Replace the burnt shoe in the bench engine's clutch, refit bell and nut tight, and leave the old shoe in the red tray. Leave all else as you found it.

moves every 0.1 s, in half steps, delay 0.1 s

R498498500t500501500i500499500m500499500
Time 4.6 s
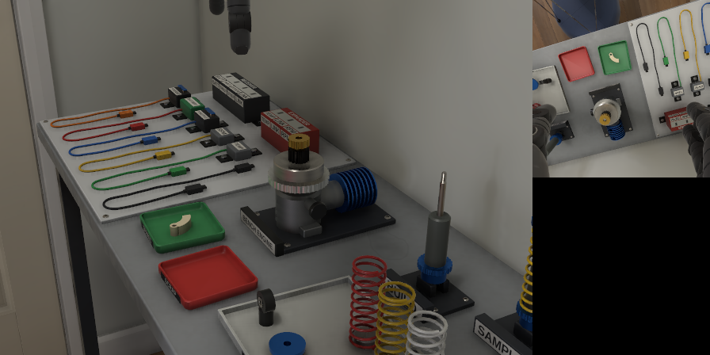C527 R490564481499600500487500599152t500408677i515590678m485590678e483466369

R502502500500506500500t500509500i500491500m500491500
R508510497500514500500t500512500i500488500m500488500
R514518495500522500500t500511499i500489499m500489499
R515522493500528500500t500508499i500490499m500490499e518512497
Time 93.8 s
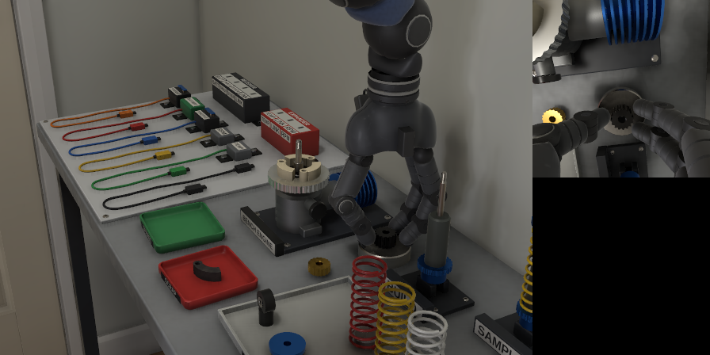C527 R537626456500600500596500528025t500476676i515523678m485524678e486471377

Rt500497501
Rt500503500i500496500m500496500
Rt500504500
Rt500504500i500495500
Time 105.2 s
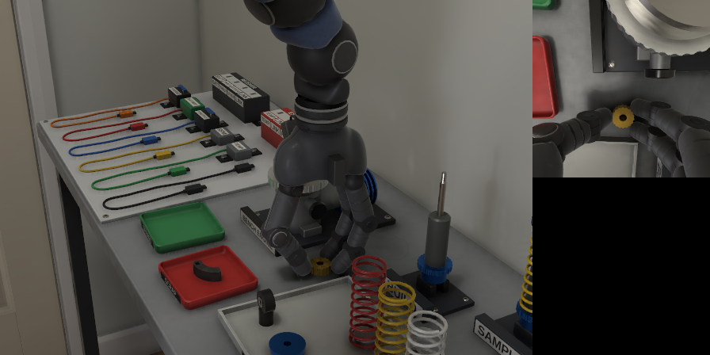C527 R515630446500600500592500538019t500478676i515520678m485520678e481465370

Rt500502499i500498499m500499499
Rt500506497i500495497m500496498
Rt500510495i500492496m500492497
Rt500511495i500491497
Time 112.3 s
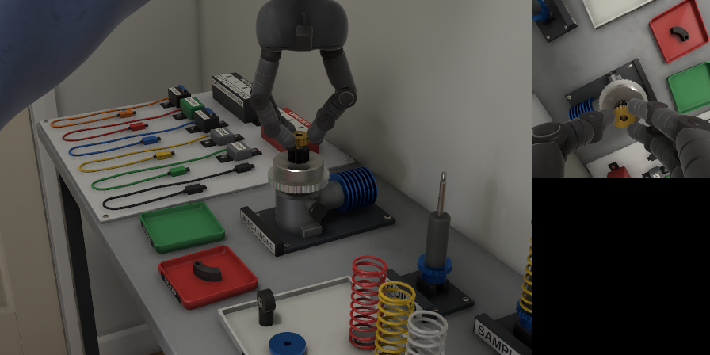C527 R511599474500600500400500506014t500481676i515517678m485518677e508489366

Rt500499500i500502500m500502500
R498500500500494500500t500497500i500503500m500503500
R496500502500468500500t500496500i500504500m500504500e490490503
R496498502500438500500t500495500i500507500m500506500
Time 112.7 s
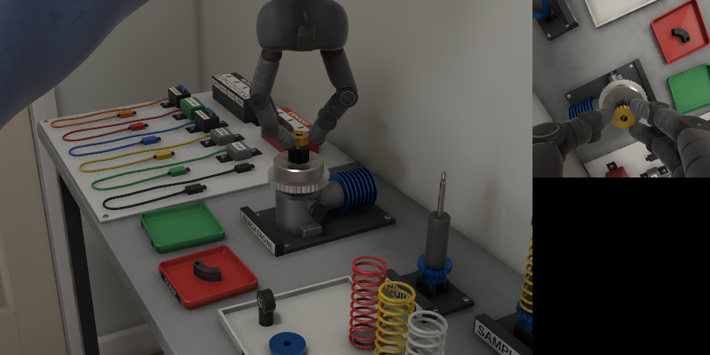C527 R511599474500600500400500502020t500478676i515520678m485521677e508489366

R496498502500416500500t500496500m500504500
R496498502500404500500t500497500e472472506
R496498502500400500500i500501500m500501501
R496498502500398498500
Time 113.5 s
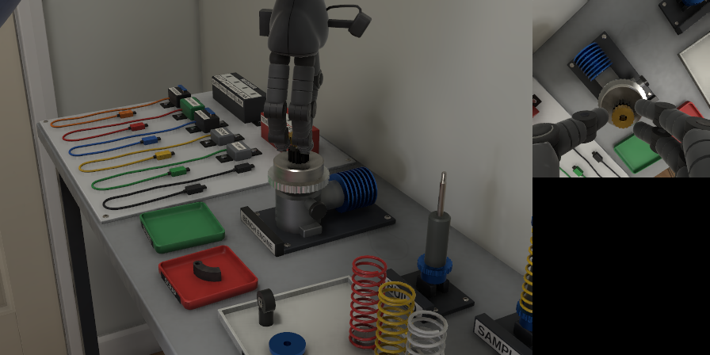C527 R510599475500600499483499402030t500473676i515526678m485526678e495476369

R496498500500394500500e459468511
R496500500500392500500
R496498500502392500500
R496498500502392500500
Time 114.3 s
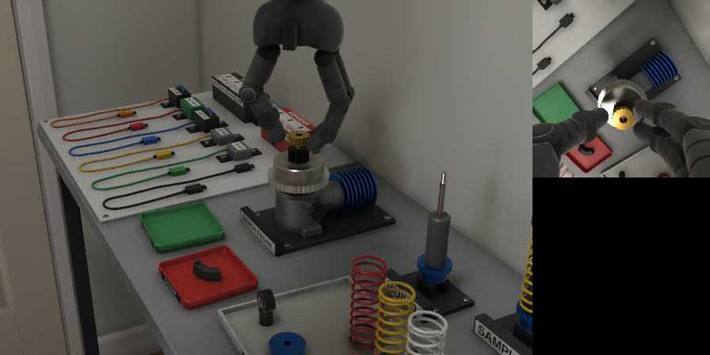C527 R510600475500600500599500484030t500473676i515526678m485526678e476463375

R498498498500426500500
R500498500500458500500
hold
hold
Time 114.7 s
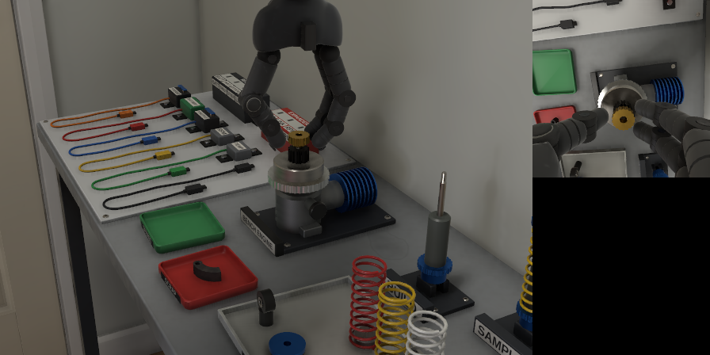C527 R510600474500600499596501528030t500473676i515526678m485526678e468460378

hold
Rt500504500i500495500m500495500
R496498500502502500500
Rt500504500i500495500m500494500
R498498500500502498500t500504500i500495500m500494500
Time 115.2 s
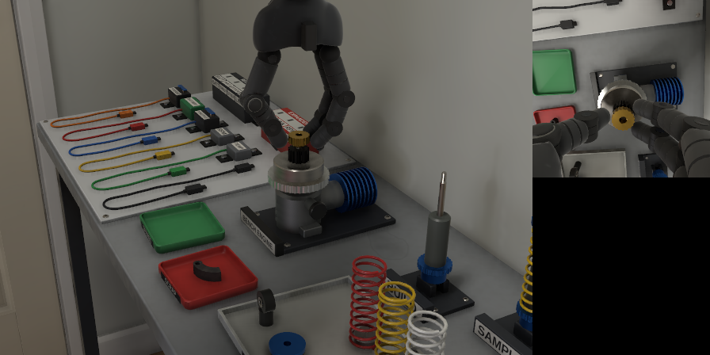C527 R510600474499600500596501528024t500476676i515522678m485523678e469460378

Rt500504501i500495500m500498500
R498496500500502500500t500499500i500495500m500500499
R498498500t500501499i500499499m500496498
R498498500500506500500t500506498i500496498m500492498
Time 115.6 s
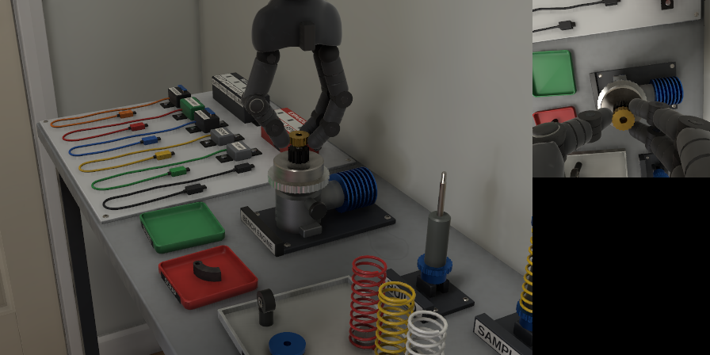C527 R510600474500600500596500526019t500478677i515519679m485521679e468460378

R498498500500526500500t500507498i500496498
R496498502500552500500t500508497i500495498
R498498502500580500500i500494498m500493498
R498498502500600500500t500508497m500493497
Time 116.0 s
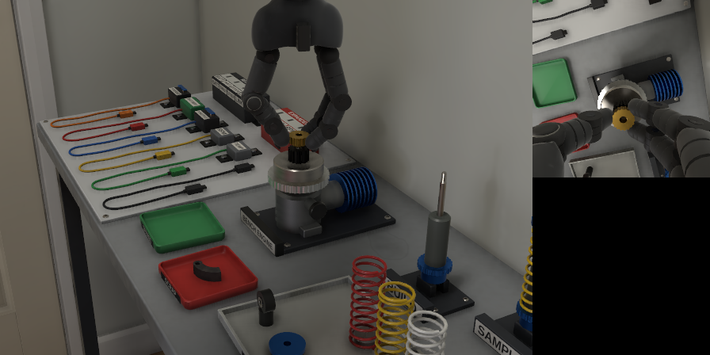C527 R510600475500600500600500507016t500480676i515518678m485519678e472461376

R498498502500608500500t500508497i500493498m500492497
R498496502500608500500t500510497m500491497
R498496500500606500500i500493497e547530484
R498498500500606500500t500510496
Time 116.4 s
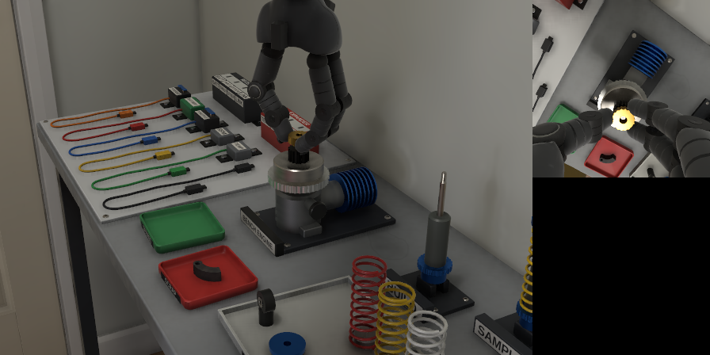C527 R510600475500600500577500436015t500480676i515517678m485518678e482467372

R498498500500606500500
R498496500500606500500e543534491
R498498500500606500500
R498498500500606500500
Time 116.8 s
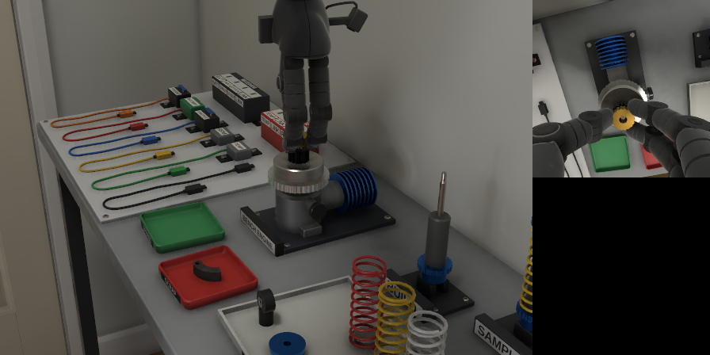C527 R510600475500600500509500400014t500480676i515517677m485517678e492474370

R498496500500604500500e538534493
R496496500500606500500
R496498500500606500500
R496498498500602500500e534534497
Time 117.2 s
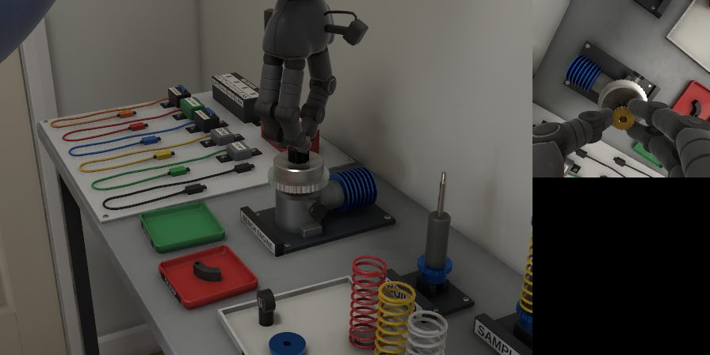C527 R511600475500600500436500423014t500480676i515517677m485517678e500481368

R496496500500602500500
R496496500500602500500
R496498500500602502500e528534498
R496498500500602502500
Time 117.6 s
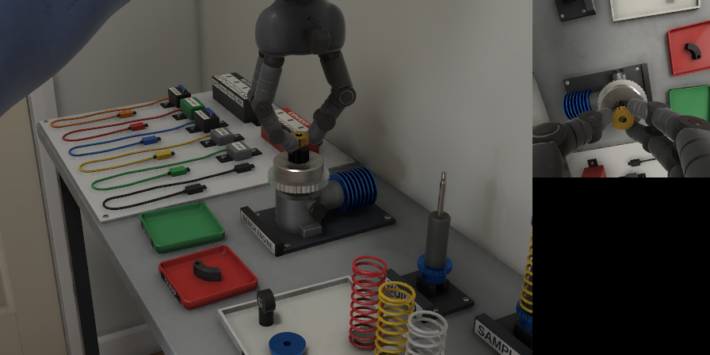C527 R511600475500600500401500489014t500480676i515516677m485517678e508488366

R496496500500600500500
R496498500500600500500
R496498500500600500500e520530502
R496496500500602500500
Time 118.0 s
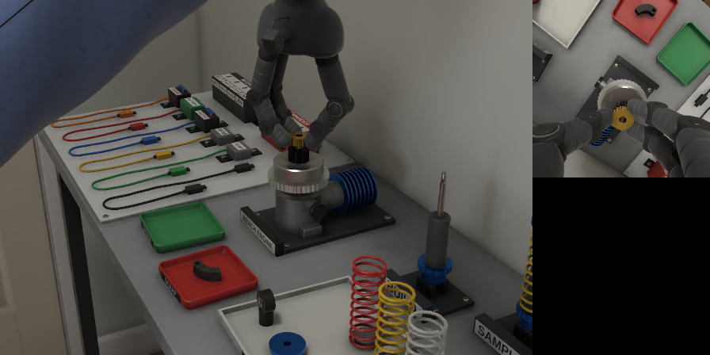C527 R511600474500600500419500559014t500480676i515516677m485517678e513496366

R496498500500602500500
R496498500500600502500e514520501
R496496500500592502500e494492500
R496496500500590500500
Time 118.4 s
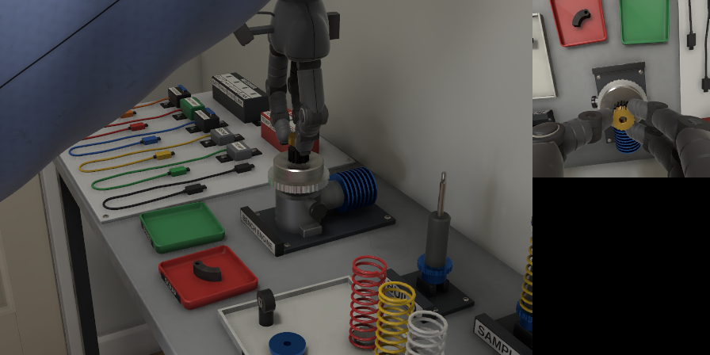C527 R510600474500600500481500598014t500480676i515516677m485517678e517501366

R496496500500590500500e508514501
R496498502500590500500e504506502
R496498502500582500500e480470502
R496496502500572500500e462446499
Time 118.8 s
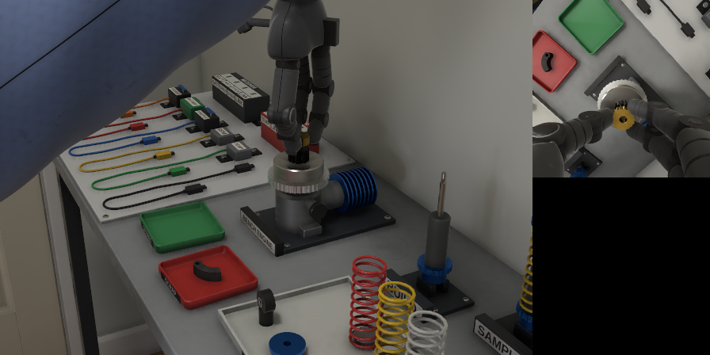C527 R510600474500600500539500592014t500480676i515517677m485517678e517501366

R496496502500550500500e466452499
R498496500502524500500
hold
hold
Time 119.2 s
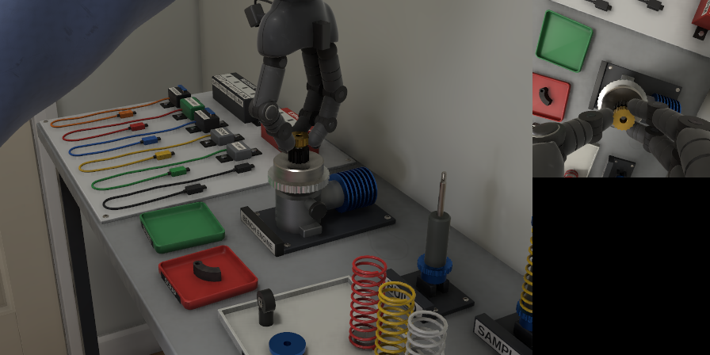C527 R510600474500600500576500565014t500480676i515517677m485517678e510492366

Rt500509497i500495499m500494498
Rt500507497i500496499m500495498
hold
R498496502t500507498
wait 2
Rt500504498i500498499m500498499
R498496502500498500500t500500499i500501500m500500501
Rt500499500i500502500m500501500
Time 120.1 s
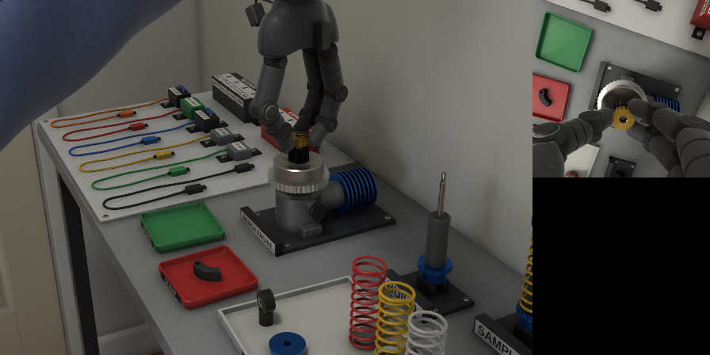C527 R510600474500600500576500566015t500480676i515517678m485518678e511492366

R498496500500494500500t500498500i500503500m500503500
R498498500498474500500t500497500i500504500m500504499
R498498500498448498500t500495500i500506500m500507500e484482505
R498498502500424498500t500496500e476474504
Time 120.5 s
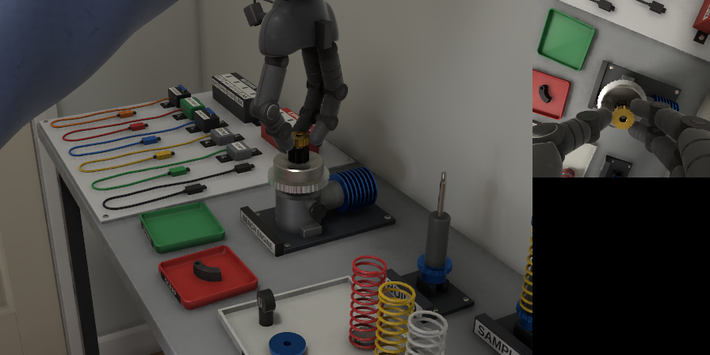C527 R510600474500600500569500572021t500477676i515520678m485520678e510491366

R498498500500408500500
R500498500500400500500i500502500m500501500e474470502
R500498500500400500500
R498498500500398498500e468468506
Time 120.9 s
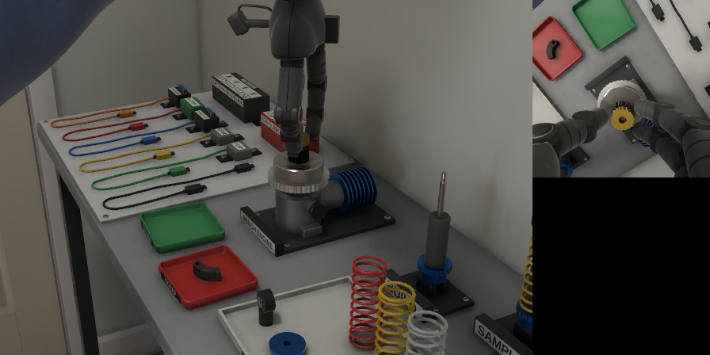C527 R510600474500600500513500599030t500473676i515525678m485526678e504485366

R498500502500398498500
R498498502500398500500e467470511
R500498502498396500500
R500498502500394498500e461468513
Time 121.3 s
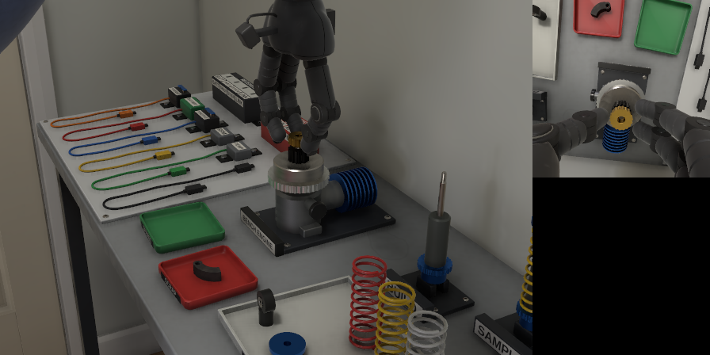C527 R510600474500600500441500581030t500473676i515526678m485526678e497478368

R498498502500394500500
R498496502500394500500e459470513
R498498502500396498500
R498498502500394498500
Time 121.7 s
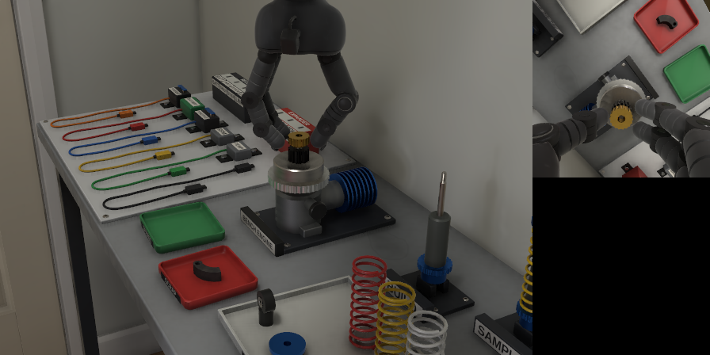C527 R511600475500600500401500516030t500473676i515526678m485526678e488471371

R498498502500394500500e457474517
R498498502500394500500
R496498502500392500500
R496498502500388500500e452478524
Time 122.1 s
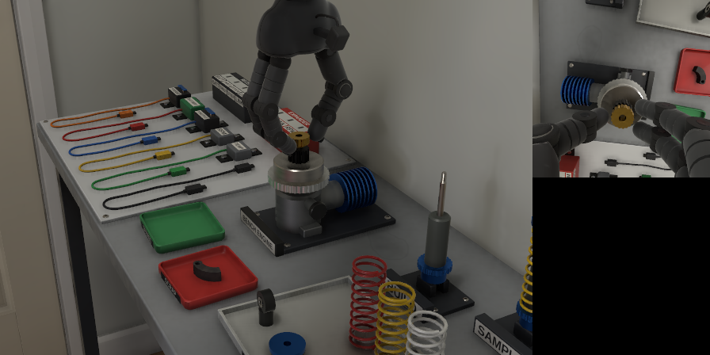C527 R511600475500600500419500442030t500473676i515526678m485526678e478465374

R496498500500388498500
R496498500500390498500
R498496500500400500500e477492514
R498498500500408500500e490498507
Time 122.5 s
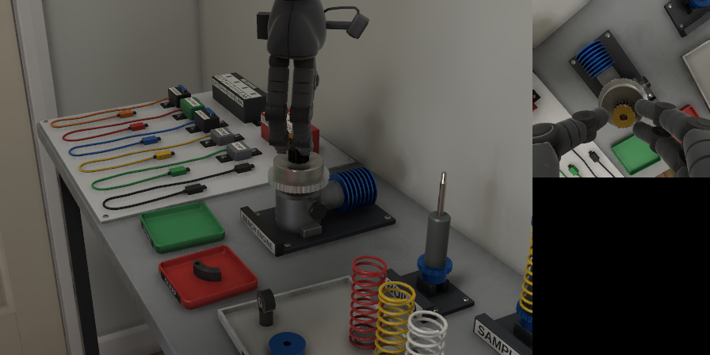C527 R510600475500600500487500401030t500473676i515526678m485526678e467460379

R498498500500414500500e506502498
R496498500500414500500e504502498
R496496500500414500500e506502498
R496498498500414500500e506502498
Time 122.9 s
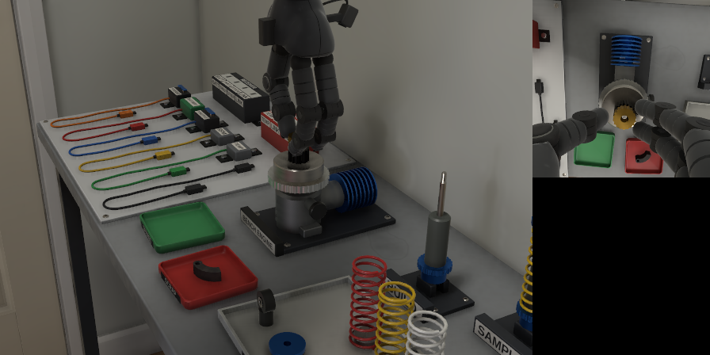C527 R510600475500600500544500410030t500473676i515526678m485526678e465459380

R498498498500414500500e502500500
R498498498500414498500e496500504
R498498500500414498500e498500504
R498498500500414500500e498500504
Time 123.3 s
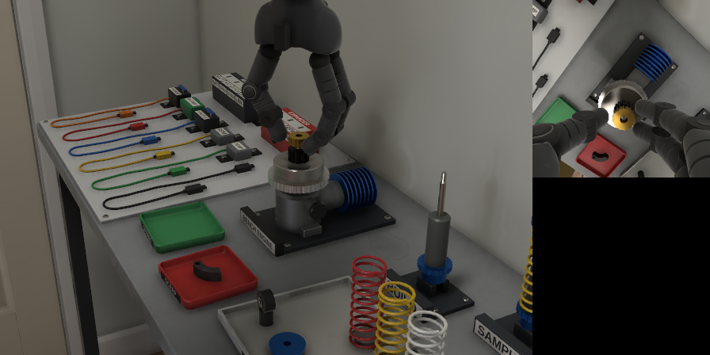C527 R510600475500600500592500461030t500473676i515526678m485526678e465459380

R498498498498422500500e510504497
R498498498500432498500e521510490
R498498500500452500500
hold
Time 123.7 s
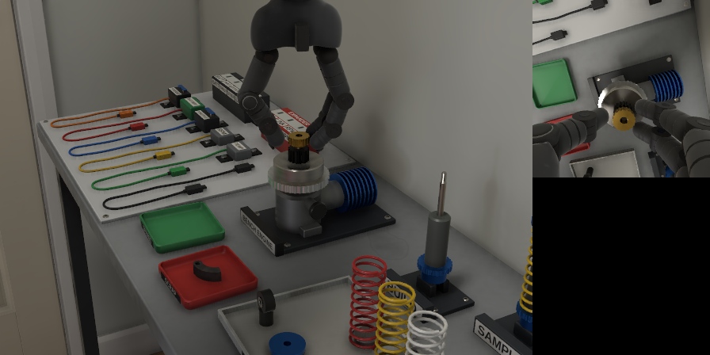C527 R510600475500600500598500518030t500473676i515526678m485526678e466459379

hold
hold
R498498500500500500500
hold
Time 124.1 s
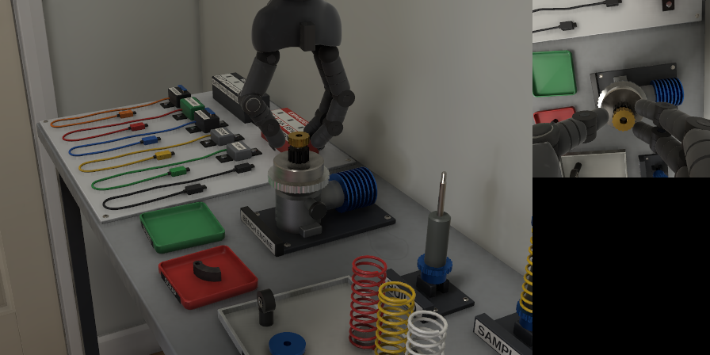C527 R510600475500600500596500528030t500473676i515526678m485526678e466459379

Rt500504501i500496501m500495500
hold
Rt500505500i500495500m500495500
R498498500500502498500t500506500i500494500m500495500
Rt500506500i500494500m500499500
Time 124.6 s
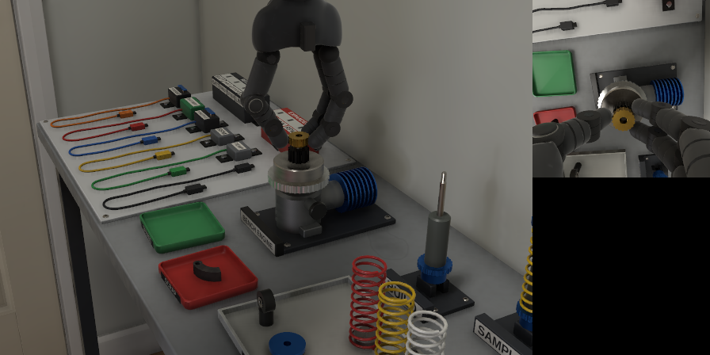C527 R510600475500600500596500527021t500478677i515521678m485521678e466459379

R498498500500502500500t500500499i500494500
Rt500503499i500498499m500497499
R500500500500502500500t500507498i500496498m500493498
R498498500500508500500t500511496i500494497m500491497
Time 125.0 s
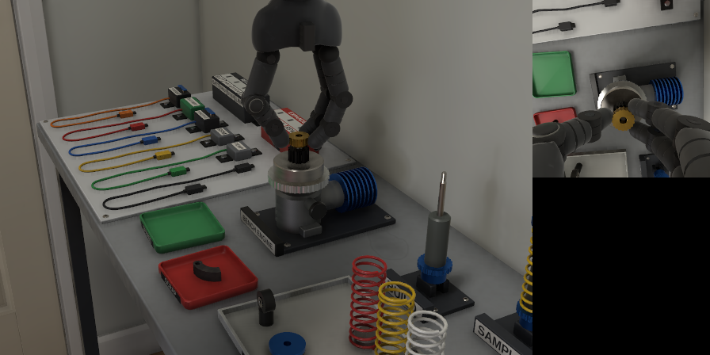C527 R510600475500600500597500526018t500479677i515518679m485521678e466459379

R498498500500528500500
R498498500500554500500t500510496i500494498e554522478
R498498500500576500500e574532470
R500498500500590500500t500511496i500493498m500490497
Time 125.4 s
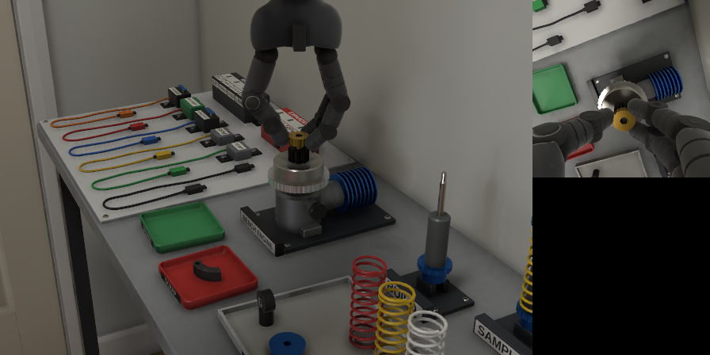C527 R510600475500600500600500498016t500480677i515517678m485520678e471461377

R498498500500598500500t500513495i500492497m500489496
R498498500500604500500i500493497
R498498500500606500500
R498498498500606500500
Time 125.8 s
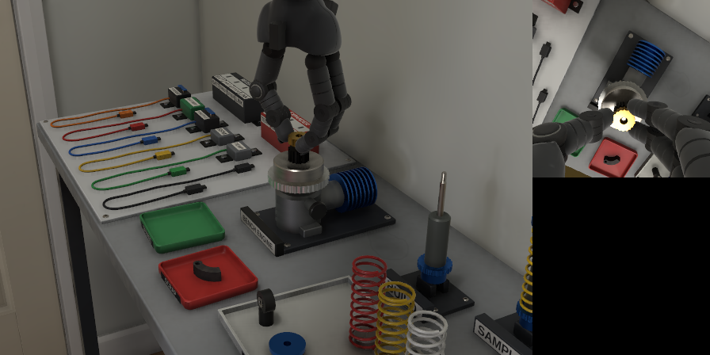C527 R510600475500600500573500431015t500480677i515516678m485520678e483468372

R498496498500606500500
R496496498500608500500e543534489
R496498498500606500500
R496496498500606502500
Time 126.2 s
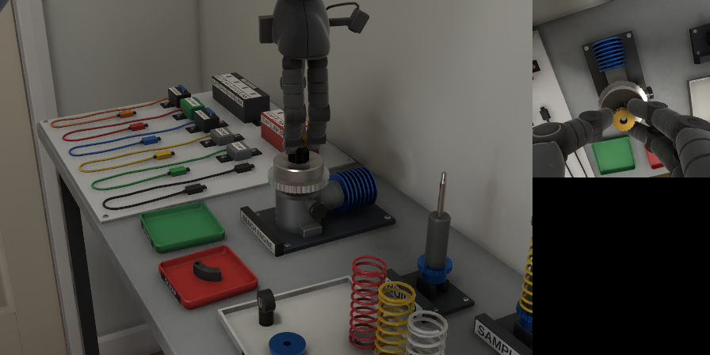C527 R511600475500600500503500400015t500480677i515516677m485519678e493475369

R496496500500606502500e538536493
R494498500500606500500
R494496500500604500500e524524498
R494498500500596500500
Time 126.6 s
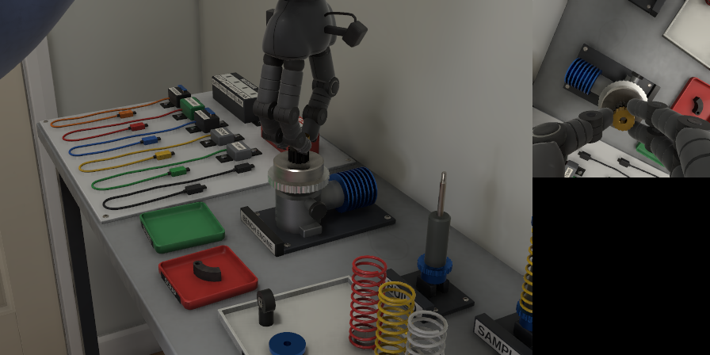C527 R511600475500600500432500427015t500480677i515516677m485519678e501482367

R494498500500588500500e520522500
R494496502500590500500
R494496502500596502500
R494498502500600502500e528534498
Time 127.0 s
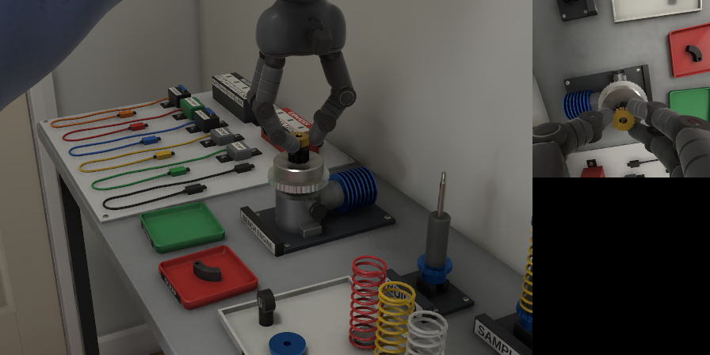C527 R511600474500600500401500487015t500480677i515516677m485519678e506487367

R494498502500602500500
R494496504500602500500
R496498504500602500500
R496496502502602500500e522532500
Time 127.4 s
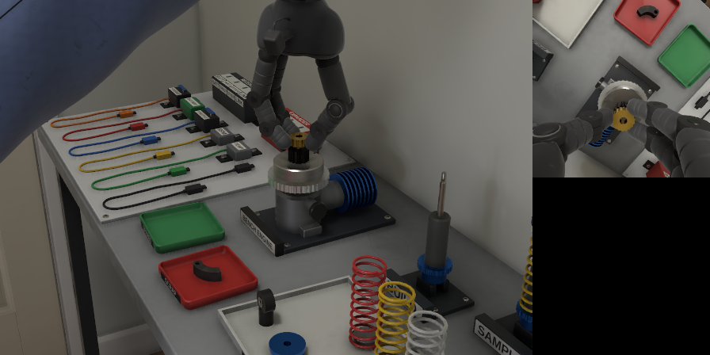C527 R511600474500600500418500558015t500480677i515516677m485519678e512494366

R496496504502600500500
R496498504500600500500
R498496504500596500500e512518505
R498498504500592500500e504504502
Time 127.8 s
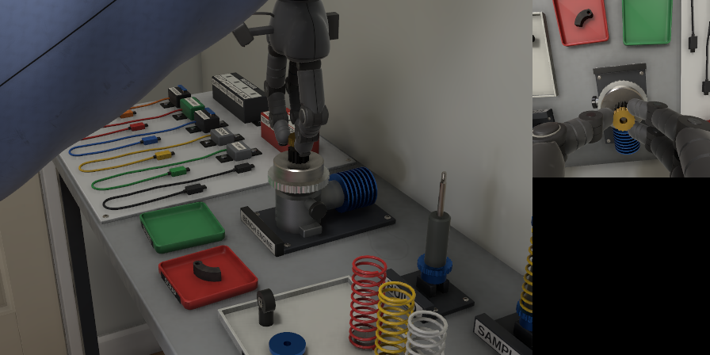C527 R510600474500600500479500598015t500480677i515516677m485519678e517501366

R498498504502590500500e494490500
R498496504502590500500e490486499
R498496502500588500500e498498500
R500498502500580500500e488484501
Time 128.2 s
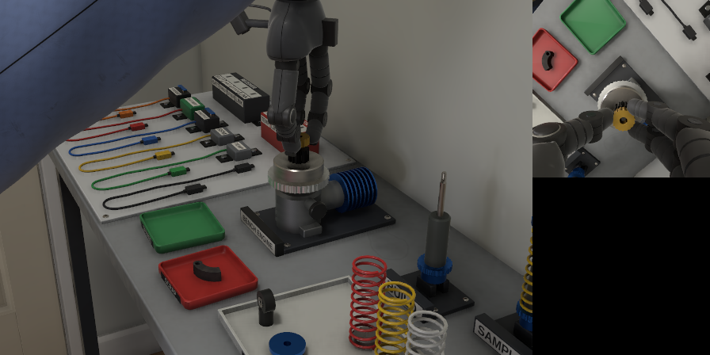C527 R510600474500600500544500590015t500480677i515516677m485519678e516500366

R500498502500566500500e472458500
R500496502502540500500e474462498
R500496500
Ri500494498m500490497
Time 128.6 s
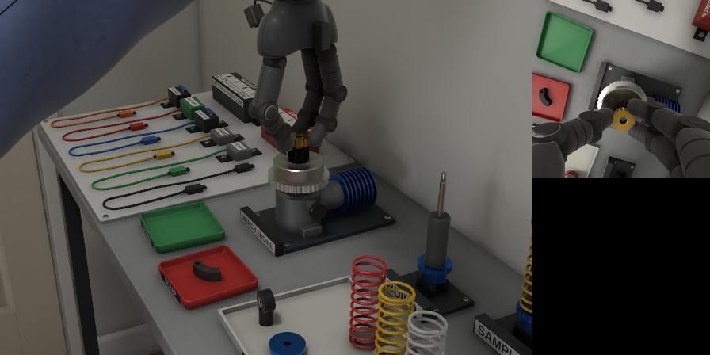C527 R510601475500600500575500566015t500480677i515516677m485519678e512494366

hold
R498498500500500500500
hold
hold
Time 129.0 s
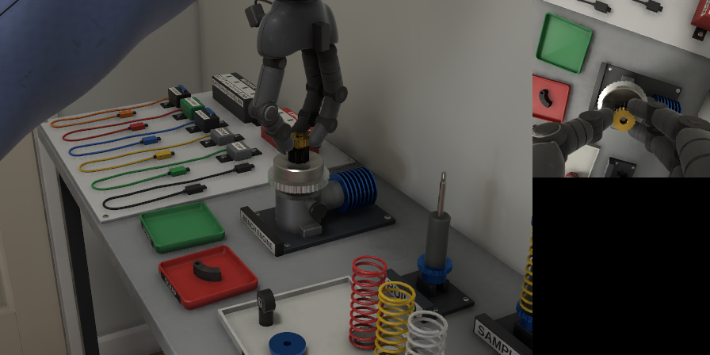C527 R510601474499600500576500565015t500480676i515516677m485520678e512494366

hold
R498498500500500500500
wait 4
R500498500500498498500t500507498i500497499m500495498
Rt500499500i500499500m500499500
R500496500500498500500t500499500i500501500m500502500
R500498500500494500500t500498500i500503500m500503500
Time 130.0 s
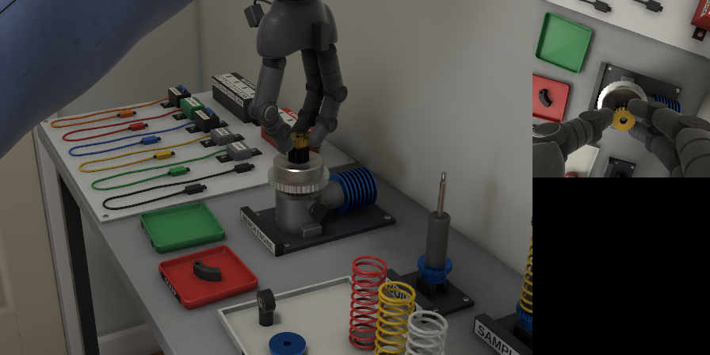C527 R510600474500600500575500566016t500480677i515517678m485520678e512493366

R500498500500472500500t500497500i500504500m500504500
R500498500498448498500t500495500i500507500m500505500
R500496500500424498500i500508500m500503500e480474504
R498496502500406500500i500505500
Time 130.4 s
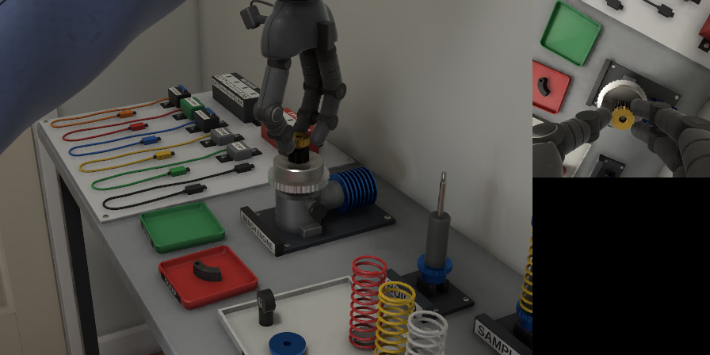C527 R510600474500600500561500579025t500475677i515521678m485524678e510492366

R498498500500400500500e474470502
R500500500500398500500
R500498502500398498500e470468506
R498498502500398498500
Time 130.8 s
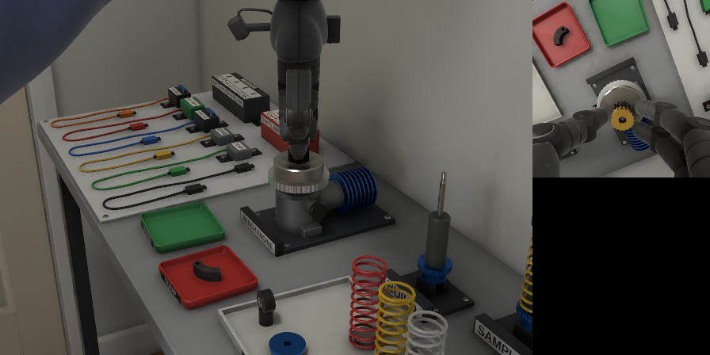C527 R510600474500600500504500600030t500473677i515526678m485526678e505485366

R498498502500398498500e467468509
R498498502500396500500
R498496502498396500500e463468511
R500498502500394498500
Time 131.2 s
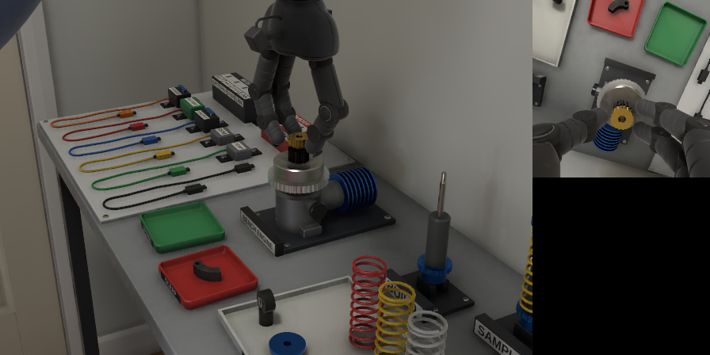C527 R510600474500600500427500568031t500473677i515526678m485526678e497478368

R498498502500394498500e459468513
R498498502500394500500
R498498504500394500500e457472517
R498498502500394500500
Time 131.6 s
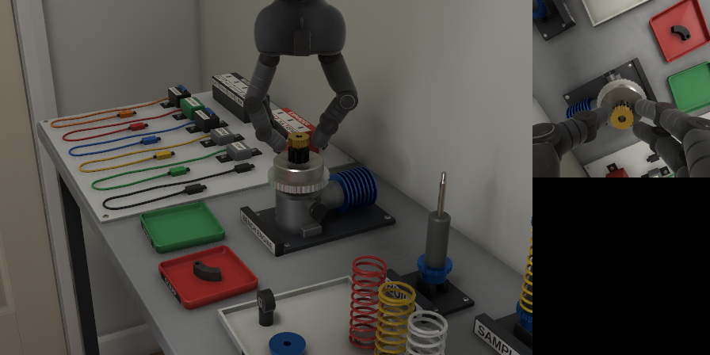C527 R511600475500600500400500496031t500473677i515526678m485526678e488471371

R498496502500394498500
R496498500500392498500e454474522
R496498502500390500500
R496498502500390500500
